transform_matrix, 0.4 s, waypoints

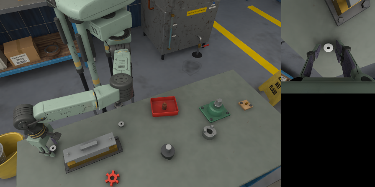R 417 -561 883, 0 0 -100, 61 -79 0, 46. Base. Camera 958 -509 1670, -48 43 -77, 68 73 -2
matrix: 0.795 0.607 -0.001 0.417 0.607 -0.795 0.001 -0.561 0.000 -0.002 -1.000 0.883; gripper: 0.046
base: 0.000 0.000 0.000

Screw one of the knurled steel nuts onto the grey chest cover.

matrix: 0.792 0.611 -0.001 0.417 0.611 -0.792 0.000 -0.561 -0.001 -0.001 -1.000 0.880; gripper: 0.022
base: 0.000 -0.001 0.000
